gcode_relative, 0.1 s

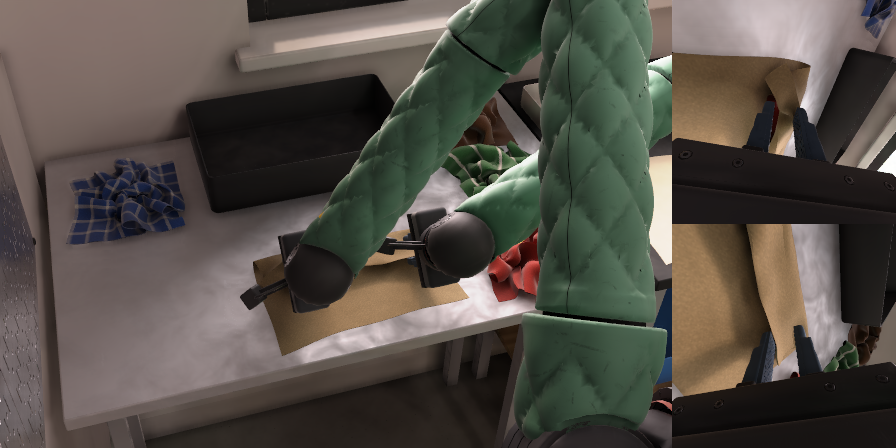R 610 311 34, 71 15 -68, 67 14 73, 24. L 573 502 39, 71 15 -68, 67 14 73, 24. Camera -356 519 943, 75 -7 -66, -9 -100 0

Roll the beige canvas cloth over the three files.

T1 G91 G1 X-1.8 Y-0.2 Z1.2 A0.0 B0.8 C0.0 S23.8
T2 G91 G1 X-1.7 Y-0.2 Z1.0 A-0.2 B0.6 C0.0 S23.7
